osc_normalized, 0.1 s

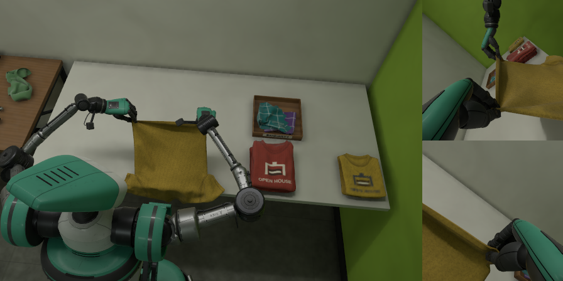R 563 -283 1035, 14 10 -99, 98 10 15, 0, tips 15 43 124, 22 53 127, 2 48 125, -13 47 122, -28 49 109. L 554 1 1032, 20 -35 -92, -18 91 -38, 0, tips 18 -45 125, 22 -57 127, 5 -46 125, -13 -47 121, -27 -49 109. Base. Camera -360 -400 2262, 57 4 -82, 11 -99 2

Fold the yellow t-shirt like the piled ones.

[0.056, 0.015, -0.050, -0.013, -0.008, 0.001, 1.00, 0.000, 0.000, 0.000, 0.000, 0.000, 0.000, 0.000, 0.000, 0.000, 0.000, 0.000, 0.000, 0.000, 0.000, 0.000, 0.055, 0.016, -0.055, 0.000, 0.014, 0.013, 1.00, 0.000, 0.000, 0.000, 0.000, 0.000, 0.000, 0.000, 0.000, 0.000, 0.000, 0.000, 0.000, 0.000, 0.000, 0.000, 0.000, 0.000, 0.000]
